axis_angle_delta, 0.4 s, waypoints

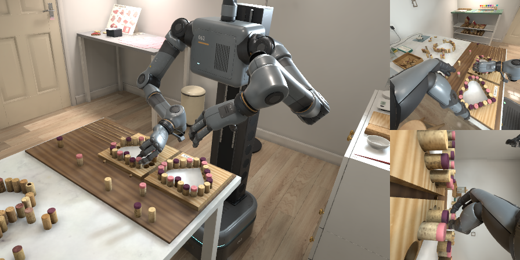R 552 42 67, 72 -37 -59, 59 78 23, 6, tips 16 31 123, 25 63 125, 6 45 64, -14 42 57. L 512 328 282, -36 -36 -86, -82 57 10, 96, tips 17 13 122, 29 -106 123, 6 -107 125, -18 -107 121. Base. Camera 1107 771 675, -67 -58 -47, -68 74 6

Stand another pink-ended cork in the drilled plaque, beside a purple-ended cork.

right position: 0.0 0.0 -0.8; rotation: 0.17 0.98 0.03 0.1; gripper: 0.0; thumb: 0.2 1.0 -0.2; index: -0.1 -0.9 -0.3; middle: 0.0 0.0 0.0; ring: 0.0 0.0 0.0
left position: 0.0 0.0 0.0
base: 0.0 0.0 0.0
